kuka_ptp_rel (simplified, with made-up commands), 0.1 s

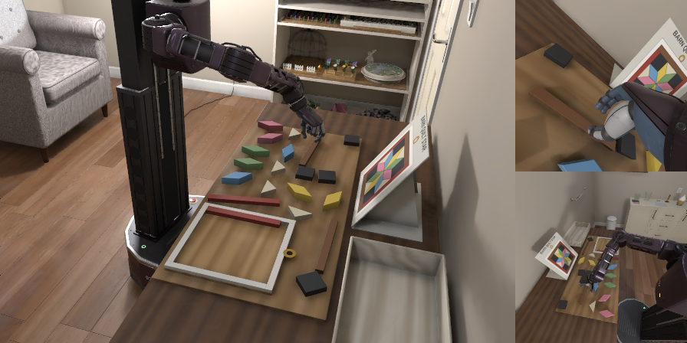R joints 88 14 -117 93 45 -62 98, 535 30 77, -1 -1 -100, 100 5 -1, 30, tips 13 18 104, 20 60 106, 6 60 105, -8 34 55, -17 33 50. Torso joints 650. Base. Camera 975 -1312 824, -36 76 -54, 89 45 3

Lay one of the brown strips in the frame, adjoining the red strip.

PTP_REL {A1 -0.71, A2 -0.35, A3 -0.02, A4 -0.74, A5 -0.49, A6 0.18, A7 0.05}
GRIP(30.0)
